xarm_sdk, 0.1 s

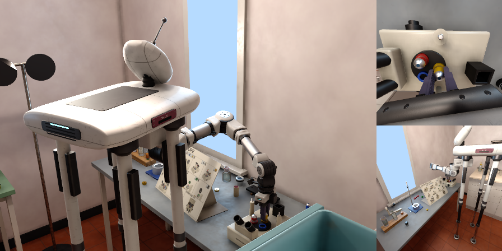R 408 -408 107, 0 0 -100, 100 -6 0, 23. Base. Camera -938 -944 1026, 78 53 -33, 56 -83 -3
arm.set_servo_cartesian([407.7, -407.9, 107.0, 179.9, 0.0, 86.3])
arm.set_gripper_position(178)
base.move(0.0, 0.0, 0.0)

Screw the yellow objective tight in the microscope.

arm.set_servo_cartesian([406.8, -408.2, 106.9, 179.9, 0.0, 85.5])
arm.set_gripper_position(109)
base.move(0.0, 0.1, 0.0)
